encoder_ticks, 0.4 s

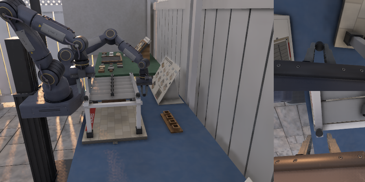R joints 11 -16 -7 131 -25 60 -96, 240 -328 1062, 0 0 -100, 100 1 0, 38. L joints 3 67 17 69 -44 56 -56, 588 117 849, 0 0 -100, -100 -2 0, 21. Torso joints 577. Base. Camera 401 -1339 1428, 9 93 -35, 99 -10 -2
2168,1864,1966,3542,1767,2736,951,38,2079,2809,2240,2831,1545,2686,1415,21,577,0,0,2048

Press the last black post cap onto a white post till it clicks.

2168,1863,1965,3543,1767,2735,950,38,2030,2748,2270,2713,1604,2855,1382,0,577,0,0,2048
